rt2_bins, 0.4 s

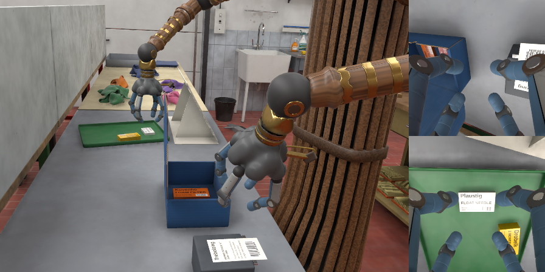R 488 -540 80, 0 0 -100, 73 69 0, 83, tips 0 -51 179, 51 0 179, 0 51 179, -51 0 179. L 544 376 167, 3 -45 -89, -43 80 -42, 64, tips 0 42 179, 42 0 179, 0 -42 178, -42 0 179. Base. Camera 951 1028 558, -41 -85 -33, -91 42 6

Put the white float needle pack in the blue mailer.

0 127 129 86 128 128 128 147 128 128 128 128 128 128 128 128 128 128 128 128 128 128 128 128 128 128 172 128 128 128 128 128 128 128 128 128 128 128 128 128 128 128
